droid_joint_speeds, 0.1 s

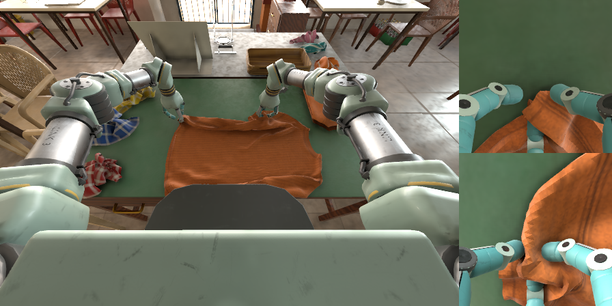R joints 84 15 -109 45 -104 76 4, 679 -180 822, 12 0 -99, -99 -8 -12, 19, tips 0 -20 144, 14 8 143, -14 8 143. L joints 83 24 -103 50 -112 85 -23, 655 256 829, 5 2 -100, 91 -42 4, 32, tips 0 25 146, 20 -12 146, -20 -12 146. Torso joints 367. Base. Head 0 58. Camera 97 0 1387, 52 0 -85, 0 -100 0

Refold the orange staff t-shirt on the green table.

[-0.02, -0.03, 0.01, -0.07, 0.01, 0.00, -0.03, 0.97, 0.000, 0.071, -0.063, -0.082, -0.046, -0.093, 0.079, -0.043, -0.094, 0.00, 0.00, 0.00, 0.00, 0.00, 0.00, 0.00, 0.87, 0.000, -0.096, -0.034, -0.121, 0.064, -0.050, 0.121, 0.064, -0.050, 0.000, 0.000, 0.000, 0.00, 0.00, 0.00]
